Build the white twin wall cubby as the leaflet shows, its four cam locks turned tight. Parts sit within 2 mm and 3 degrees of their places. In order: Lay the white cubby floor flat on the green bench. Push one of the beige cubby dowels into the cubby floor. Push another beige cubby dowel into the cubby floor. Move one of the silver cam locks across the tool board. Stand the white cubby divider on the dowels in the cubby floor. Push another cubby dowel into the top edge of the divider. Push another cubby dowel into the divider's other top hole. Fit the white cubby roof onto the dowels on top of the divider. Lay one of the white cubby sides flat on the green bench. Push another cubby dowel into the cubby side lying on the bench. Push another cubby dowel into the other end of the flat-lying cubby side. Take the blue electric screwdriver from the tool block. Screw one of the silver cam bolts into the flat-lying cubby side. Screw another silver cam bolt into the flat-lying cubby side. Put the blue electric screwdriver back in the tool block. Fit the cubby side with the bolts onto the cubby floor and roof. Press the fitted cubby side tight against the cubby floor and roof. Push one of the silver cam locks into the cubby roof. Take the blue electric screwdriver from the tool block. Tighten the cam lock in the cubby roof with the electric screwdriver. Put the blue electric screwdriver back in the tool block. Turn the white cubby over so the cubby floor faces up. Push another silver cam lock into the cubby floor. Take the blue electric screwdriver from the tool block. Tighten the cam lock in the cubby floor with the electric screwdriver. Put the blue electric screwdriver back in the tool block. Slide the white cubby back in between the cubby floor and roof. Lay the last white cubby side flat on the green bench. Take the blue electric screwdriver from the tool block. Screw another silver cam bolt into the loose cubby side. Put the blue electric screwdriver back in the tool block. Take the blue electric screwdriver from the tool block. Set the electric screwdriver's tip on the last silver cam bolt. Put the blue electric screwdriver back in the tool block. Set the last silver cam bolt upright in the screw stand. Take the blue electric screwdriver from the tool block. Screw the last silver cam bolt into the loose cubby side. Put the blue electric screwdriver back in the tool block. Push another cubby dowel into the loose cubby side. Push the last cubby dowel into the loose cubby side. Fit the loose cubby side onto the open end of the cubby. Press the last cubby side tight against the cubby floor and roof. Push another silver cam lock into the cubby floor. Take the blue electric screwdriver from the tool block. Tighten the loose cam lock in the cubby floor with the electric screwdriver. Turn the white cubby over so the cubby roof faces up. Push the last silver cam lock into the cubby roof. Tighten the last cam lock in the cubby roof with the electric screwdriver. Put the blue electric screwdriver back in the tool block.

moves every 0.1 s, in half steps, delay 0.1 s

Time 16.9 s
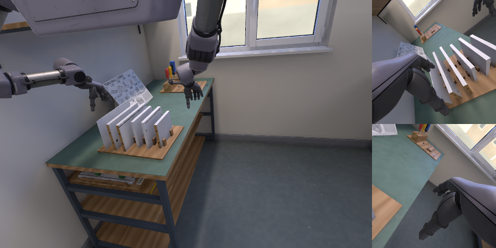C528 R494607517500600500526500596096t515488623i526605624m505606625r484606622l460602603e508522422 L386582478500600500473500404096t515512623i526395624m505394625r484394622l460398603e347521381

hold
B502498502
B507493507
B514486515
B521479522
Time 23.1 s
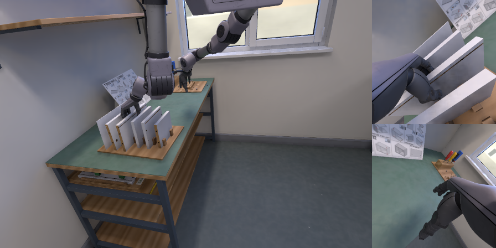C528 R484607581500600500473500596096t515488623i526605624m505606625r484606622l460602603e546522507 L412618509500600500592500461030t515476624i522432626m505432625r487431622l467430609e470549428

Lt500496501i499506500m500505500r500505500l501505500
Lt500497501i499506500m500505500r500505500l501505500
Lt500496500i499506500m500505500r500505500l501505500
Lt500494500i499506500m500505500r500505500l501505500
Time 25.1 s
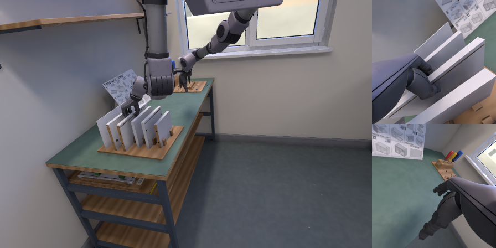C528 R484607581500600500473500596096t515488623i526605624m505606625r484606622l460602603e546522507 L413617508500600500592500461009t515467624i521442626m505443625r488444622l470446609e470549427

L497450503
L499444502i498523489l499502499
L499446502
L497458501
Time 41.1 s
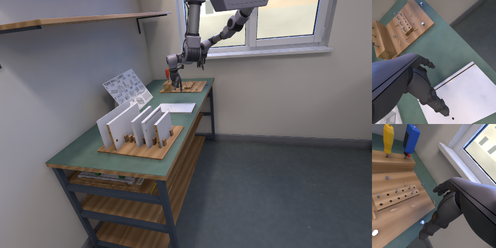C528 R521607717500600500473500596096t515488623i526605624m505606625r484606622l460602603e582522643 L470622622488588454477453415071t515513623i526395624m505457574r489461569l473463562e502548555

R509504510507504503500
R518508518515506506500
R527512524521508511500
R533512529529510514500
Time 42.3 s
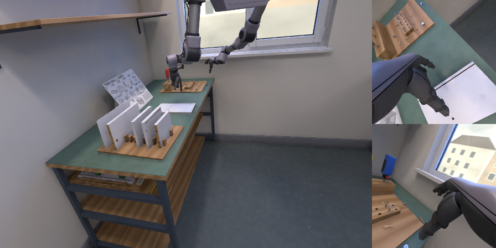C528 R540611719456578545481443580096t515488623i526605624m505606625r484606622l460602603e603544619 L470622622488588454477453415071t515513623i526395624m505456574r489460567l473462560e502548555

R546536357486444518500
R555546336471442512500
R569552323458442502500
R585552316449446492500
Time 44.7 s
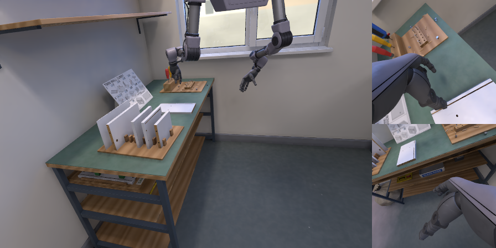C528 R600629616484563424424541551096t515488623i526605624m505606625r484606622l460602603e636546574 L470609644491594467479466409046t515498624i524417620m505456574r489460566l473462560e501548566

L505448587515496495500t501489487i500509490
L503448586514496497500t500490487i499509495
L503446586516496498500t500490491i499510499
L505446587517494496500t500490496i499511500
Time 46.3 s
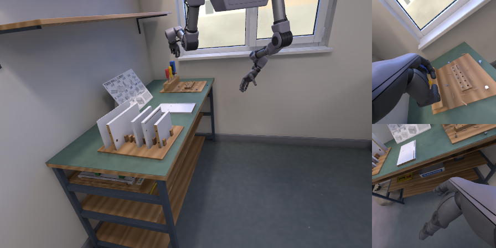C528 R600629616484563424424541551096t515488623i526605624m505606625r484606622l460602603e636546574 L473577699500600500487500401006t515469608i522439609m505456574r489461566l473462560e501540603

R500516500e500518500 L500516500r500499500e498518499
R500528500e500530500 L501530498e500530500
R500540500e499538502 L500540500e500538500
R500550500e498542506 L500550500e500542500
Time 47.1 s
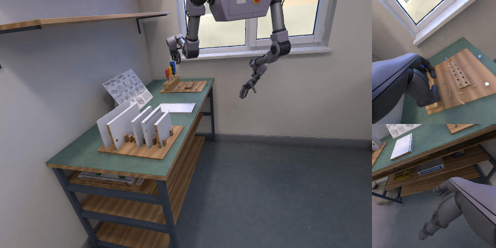C528 R600645616484563424424541551096t515488623i526605624m505606625r484606622l460602603e636561575 L473593699500600500487500401007t515469608i522438609m505456575r489460566l473462560e502554603

R500538500e501540498 L500540500e500542500
R500542500e500542500 L500542500e500542500
R500540500e500542500 L500540500e500540500
R500542500e500542500 L500540500e500542500
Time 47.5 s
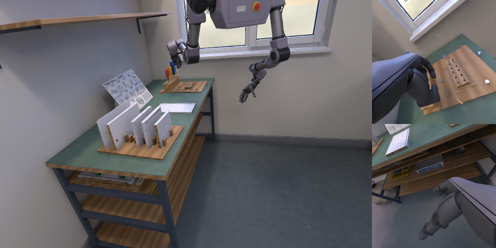C528 R600654616484563424424541551096t515488623i526605624m505606625r484606622l460602603e636570575 L473602699500600500487500401007t515469608i522438609m505456575r489460566l473462560e502563603

R500542500e500542500 L500542500e500542500
R500542500e500542500 L500540500e500542500
R500540500e500542500 L500540500e500542500
R500542500e500542500 L500542500e500542500
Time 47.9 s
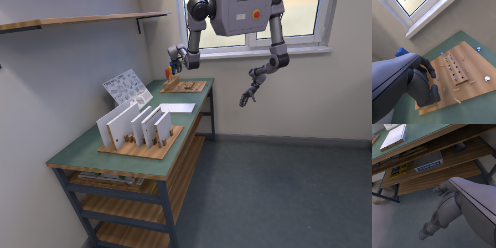C528 R600663616484563424424541551096t515488623i526605624m505606625r484606622l460602603e636579575 L473611699500600500487500401007t515469608i522438609m505456575r489460566l473462560e502572603

R500538500e501542498 L500538500e500542500
R500526500e503538493 L500526500e499540502
R500514500e502522494 L500512500e499524502
hold
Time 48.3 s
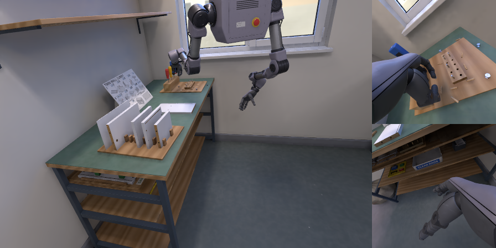C528 R600669616484563424424541551096t515488623i526605624m505606625r484606622l460602603e636587574 L473617698500600500487500401007t515469608i522438609m505456575r489460566l473462560e501580603

R500500500
hold
hold
L500536500
L500568500
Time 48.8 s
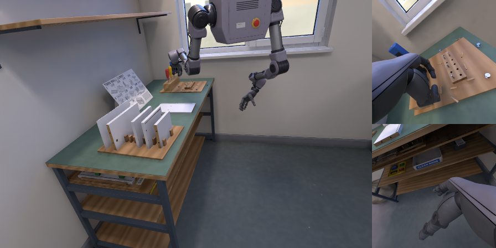C528 R600669616484563424424541551096t515488623i526605624m505606625r484606622l460602603e636586574 L473617699500600500487500401007t515469608i522438609m505456575r489460566l473462560e502580603

L501582498
L501578498
L500570500
L500562500
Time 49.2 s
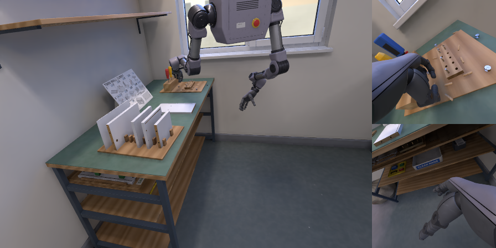C528 R600669616484563424424541551096t515488623i526605624m505606625r484606622l460602603e636586574 L473634698500600499487499401007t515469608i522438609m505456575r489460566l473462560e502580603

L500542500
L500526500
hold
hold
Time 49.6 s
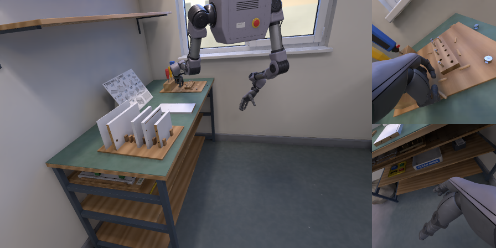C528 R600669616484563424424541551096t515488623i526605624m505606625r484606622l460602603e636586574 L473642698500600500487500401007t515469608i522438609m505456575r489460566l473462560e502580604

L500500500500502500500
hold
L500500500
hold
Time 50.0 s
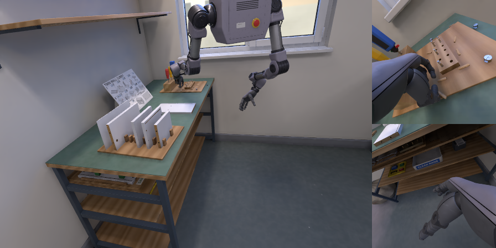C528 R600669616484563424424541551096t515488623i526605624m505606625r484606622l460602603e636586574 L473642698500600500486500401007t515469608i522438609m505456575r489460566l473462560e502580604

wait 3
L504510510
L508522518
L507524520
L505522515
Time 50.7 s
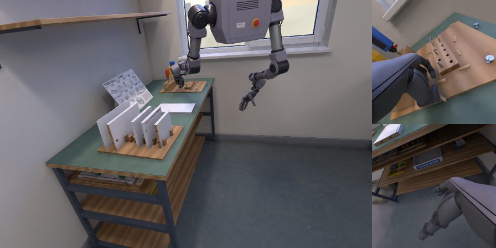C528 R600669616484563424424541551096t515488623i526605624m505606625r484606622l460602603e636586574 L474645701500600500486500401007t515469608i522438609m505456575r489460566l473462560e502577608

L503522508
L501518503
L501518498
L498516499
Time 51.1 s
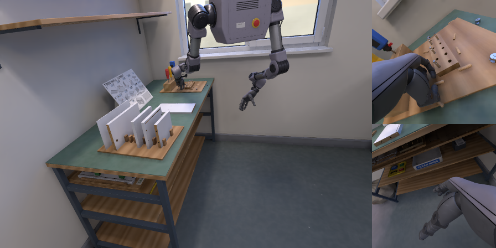C528 R600669616484563424424541551096t515488623i526605624m505606625r484606622l460602603e636586574 L475649703500600500486500401007t515469608i522438609m505456575r489460566l473462560e502576610

L500510500
hold
hold
hold
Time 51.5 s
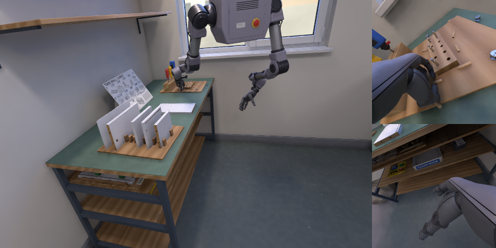C528 R600669616484563424424541551096t515488623i526605624m505606625r484606622l460602603e636586574 L475651703500600500486500401007t515470608i522438609m505456575r489460566l473462560e502575611

hold
Lt500499501i500501501
Lt500495501i499504501
hold
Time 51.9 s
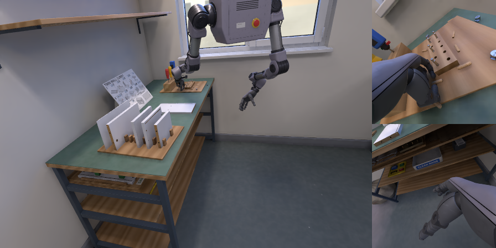C528 R600669616484563424424541551096t515488623i526605624m505606625r484606622l460602603e636586574 L475651703500600500486500401007t515470608i522439609m505456575r489460566l473462560e502576611

Li499505500
Lt500497500i499505500
Lt500497500i499505500
Li499505500
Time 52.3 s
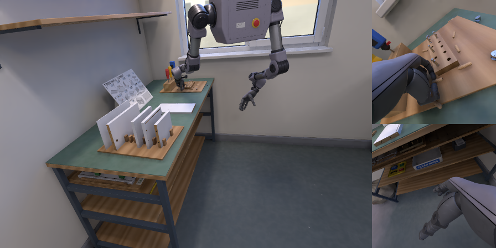C528 R600669616484563424424541551096t515488623i526605624m505606625r484606622l460602603e636586574 L475651703500600500486500401000t515465609i522444610m505456575r489460566l473462560e502575611

Lt500497500i499505500
Lt500500499i500502499
L500506496500498500500t501496498i500504497m500500498r500500499l500500499
Lt501493496i499506495m500500497r500500497l500500497
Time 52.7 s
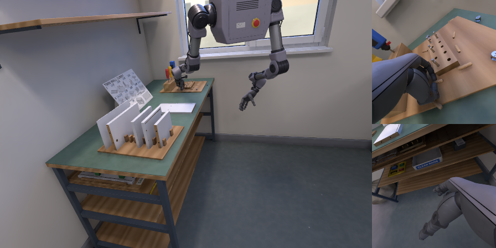C528 R600669616484563424424541551096t515488623i526605624m505606625r484606622l460602603e636586574 L475651703500600500486500401000t515464608i521447610m505456575r489460566l473462560e502576611

L500504496500500500500i499507496m500500497
Lt501492497m500500497r500500497
Lm500500497r500500497l500500498
Lm500500497l500500498
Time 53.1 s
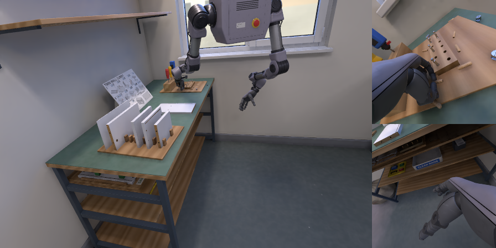C528 R600669616484563424424541551096t515488623i526605624m505606625r484606622l460602603e636586574 L475651703500600500486500401000t515463607i521447609m505456571r489460563l473462557e502576610

Li499507496m500500497r500500497l500500498
Lm500500497r500499497l500500498
hold
Lm500500497r500499497l500499498
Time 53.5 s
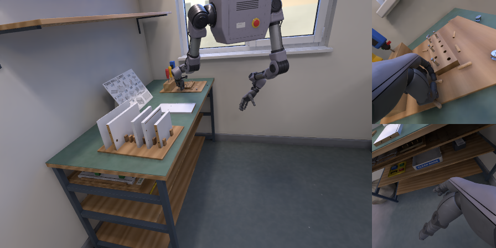C528 R600669616484563424424541551096t515488623i526605624m505606625r484606622l460602603e636586574 L475651703500600500486500401000t515462607i521447609m505456567r488459559l473462554e502576610

L501502498
L501490498
L501476498m500499498r500499499l500499499
L500466500
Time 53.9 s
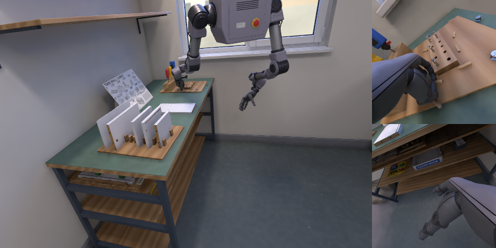C528 R600669616484563424424541551096t515488623i526605624m505606625r484606622l460602603e636586574 L475649703500600500486500401000t514462607i521447609m505456565r488458556l473462553e502576609

L500466500
L500472500i499508495l500499499
L500484500
L500494500
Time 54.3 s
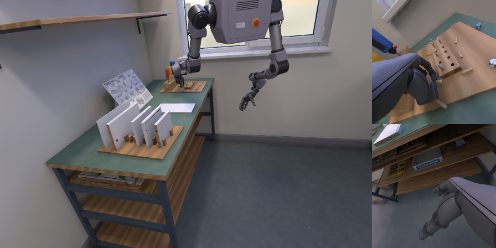C528 R600669616484563424424541551096t515488623i526605624m505606625r484606622l460602603e636586574 L475643703500600500486500401000t514462607i521447609m505455563r488457556l472460551e502578608

hold
hold
L500500500
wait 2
L497462492501500503500
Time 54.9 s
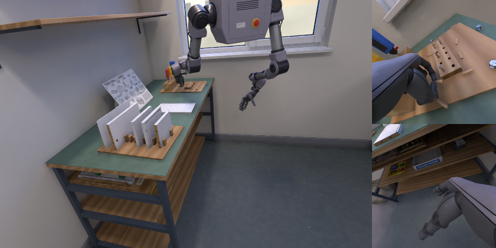C528 R600669616484563424424541551096t515488623i526605624m505606625r484606622l460602603e636586574 L475643702500600500486500401000t514462607i521447609m505455563r488457556l472460551e502578608

L492428482502500505500
L482440456505498515500
L470470431508496523500
L462492409510496528500
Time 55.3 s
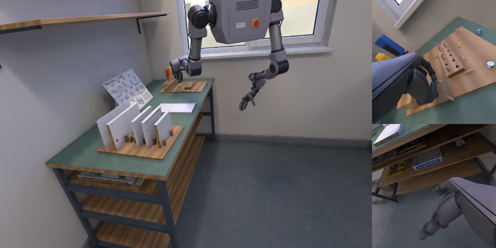C528 R600669616484563424424541551096t515488623i526605624m505606625r484606622l460602603e636586574 L471631694490599504488503401000t514462607i521447609m505455563r488457556l472460551e505584596

L458504403510496532500
L455508399511496535500
L456508397511496535500t503494498
L456510397510496532500
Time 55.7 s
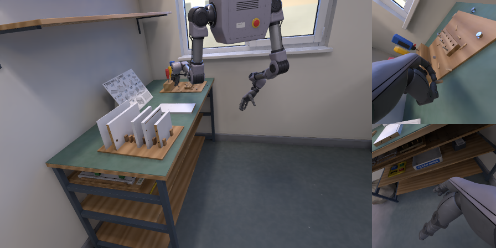C528 R600669616484563424424541551096t515488623i526605624m505606625r484606622l460602603e636586574 L461632673466593511490508401000t515462608i521447609m505455563r488457556l472460551e506589571

L454512397511496535500
L453510398511496535500
L455510399511496535500
L462508415509496530500
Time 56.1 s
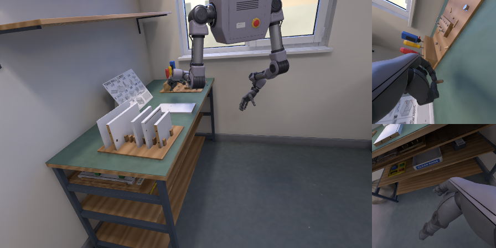C528 R600669616484563424424541551096t515488623i526605624m505606625r484606622l460602603e636586574 L450633652444581517490514401000t515463608i521447609m505455563r488457556l472460551e505587547

L468508431509498525500
L471506438508498523500
L475506444507498520500
L476508447506498518500
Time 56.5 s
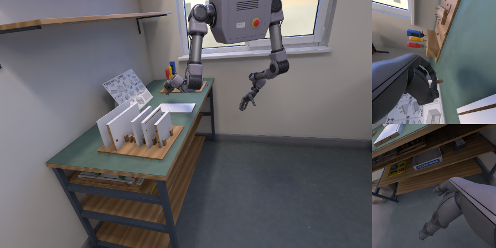C528 R600669616484563424424541551096t515488623i526605624m505606625r484606622l460602603e636586574 L444633638430569520489517402000t515463608i521447609m505455563r488457556l472460551e498581532

L478510450507498516500
L476508447508498518500
L469508433508498523500
L461510417510498528500
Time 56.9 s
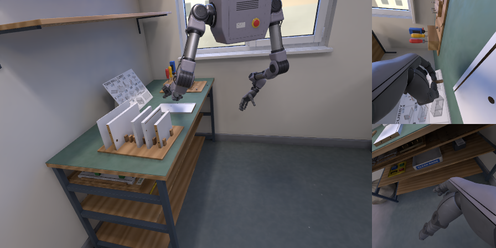C528 R600669616484563424424541551096t515488623i526605624m505606625r484606622l460602603e636586574 L438635625421557521488520403000t515463608i521447609m505455563r488457556l472460551e486573523

L470506436509498521500
hold
L501500503502500501500
hold
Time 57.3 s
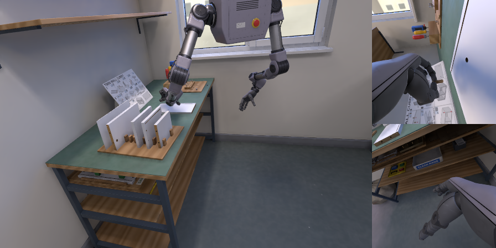C528 R601669616484563424424541551096t515488623i526605624m505606625r484606622l460602603e636586574 L434635617416548523487523403000t515463608i521447609m505455563r488457556l472460551e482568519

hold
hold
L500500500 B493499500
B479495500
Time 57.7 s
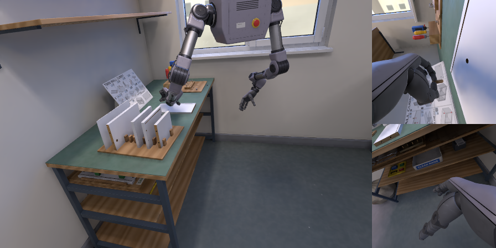C528 R600669616484563424424541551096t515488623i526605624m505606625r484606622l460602603e636586573 L434635617415548523487523404000t515463608i521447609m505455563r488457556l472460551e483569518

B464491500
B454489500
B452489500
B461490500
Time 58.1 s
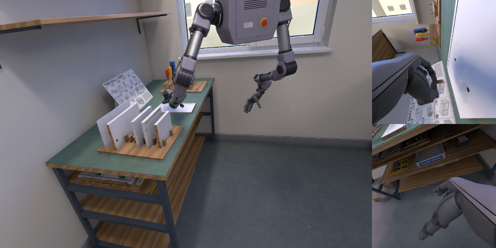C528 R610669599484563424424542551096t515488623i526605624m505606625r484606622l460602603e645586557 L443636600416549523487522403000t515463608i521447609m505455563r488457556l472460551e491568502

B476494500
hold
hold
hold
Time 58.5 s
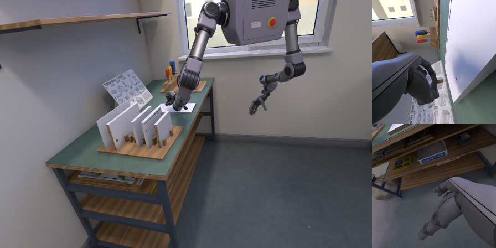C528 R613669594484563424424541551096t515488623i526605624m505606625r484606622l460602603e648586552 L446635595416548523487523403000t515463608i521447609m505455563r488457556l472460551e494568497

hold
hold
hold
hold
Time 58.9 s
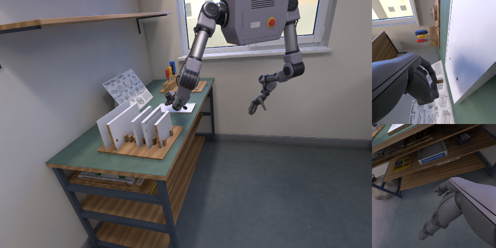C528 R612669594484563424424541551096t515488623i526605624m505606625r484606622l460602603e648586552 L446635595416548523487523403000t515463608i521447609m505455563r488457556l472460551e494568497

L499514502
L500528504
L500526504
L499514502
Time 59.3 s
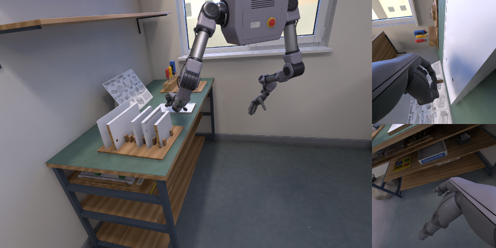C528 R613669594484563424424541551096t515488623i526605624m505606625r484606622l460602603e648586552 L446640596415548523487523403000t515463608i521447609m505455563r488457556l472460551e495571499

hold
L500502500
hold
hold
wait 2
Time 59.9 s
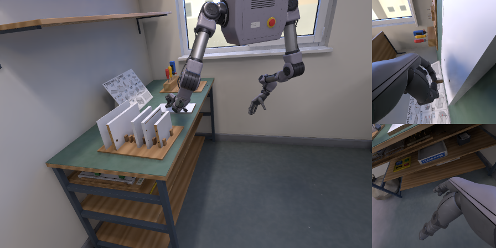C528 R613669594484563424424541551096t515488623i526605624m505606625r484606622l460602603e648586552 L446640596416548523487523403000t515463608i521447609m505455563r488457556l472460551e496571500

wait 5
L497510501500502500500
L495520502
L495518502
L499510502
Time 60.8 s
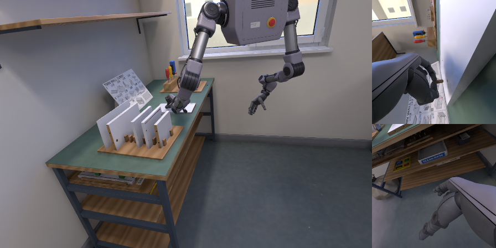C528 R613669594484563424424541551096t515488623i526605624m505606625r484606622l460602603e648586552 L445643596416548523486523404000t515463608i521447609m505455563r488457556l472460551e495572502

L500506500
L501506498
L501504498
L503504499
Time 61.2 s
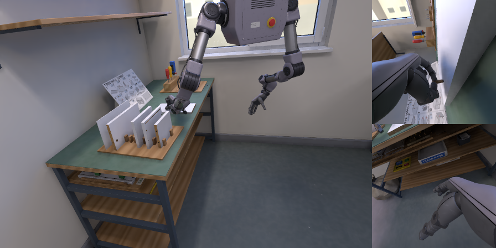C528 R613669594484563424424541551096t515488623i526605624m505606625r484606622l460602603e648586552 L445644596416548524486523404000t515463608i521447609m505455563r488457556l472460551e496572502

L505504498
L505504498
hold
L500502500
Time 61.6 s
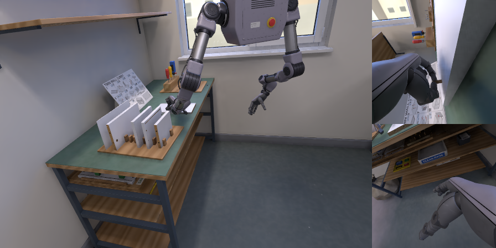C528 R613669594484563424424541551096t515488623i526605624m505606625r484606622l460602603e648586552 L446645596416549523486523404000t515463608i521447609m505455563r488457556l472460551e496573502

hold
hold
hold
L503500499t502496498i500507495
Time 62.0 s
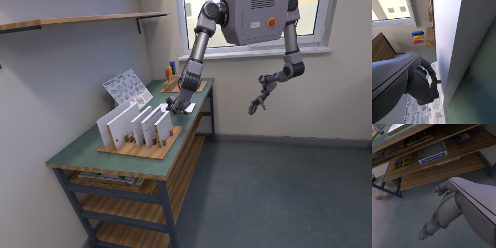C528 R613669594484563424424541551096t515488623i526605624m505606625r484606622l460602603e648586552 L446645596416548524486523404000t515463608i521447609m505455563r488457556l472460551e496573502

L506500496t502497499i500506496
L507500494i500505497
L507500494t501498499i500504497r500500501
L506500496t501498499m500500501l500500501
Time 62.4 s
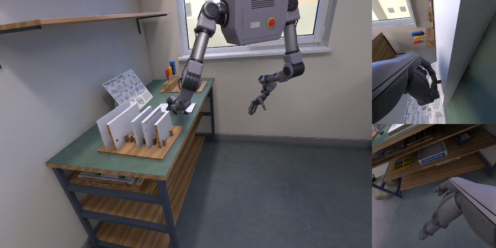C528 R613669594484563424424541551096t515488623i526605624m505606625r484606622l460602603e648586552 L447645595416548523486523404000t516464608i521447609m505455563r488457556l472460551e497573501

L505500498i500503498m500500502r500501502l500501502
L504500500t500498499m500501503r500501502
Li500502499m500501503r500501502l500501502
Lr500500502
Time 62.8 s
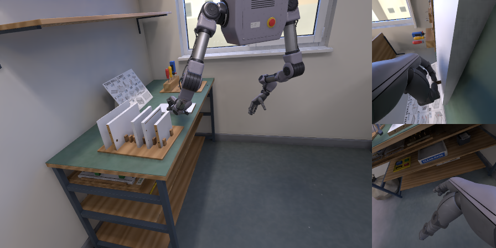C528 R613669594484563424424541551096t515488623i526605624m505606625r484606622l460602603e648586552 L448645594416548524486523404000t516465609i521448609m505456565r488458558l473461553e498573501

Lm500500502r500500502
Li500501499m500500501r500500501l500500501
Lt500499500i500501500m500500499r500500499l500500499
Lt500501500i500499500m500500499l500500499
hold
Lt500502500i500499500
Lt500502500i500498500
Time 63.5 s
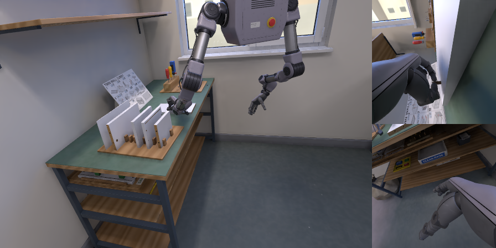C528 R613669594484563424424541551096t515488623i526605624m505606625r484606622l460602603e648586552 L448645594416548524486523404000t516466609i521446609m505456567r488458559l473461553e498573501

Lt500503500i500495500m500500501r500500501l500500501
Lt500505500i501492500m500500504r500501504l500501504
Lt500503500m500500506r500501505l500501505
Lt500501500r500501505
Lt500499500m500500504r500501504l500500503
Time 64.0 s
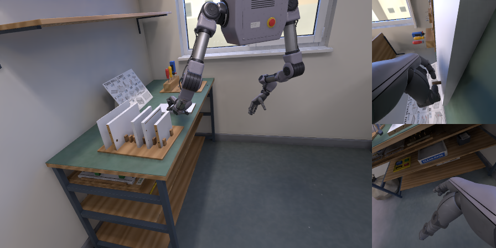C528 R613669594484563424424541551096t515488623i526605624m505606625r484606622l460602603e648586552 L448645594416548524486523404007t515470609i522439609m505456571r489459563l473462557e498573501

hold
hold
hold
L501482498
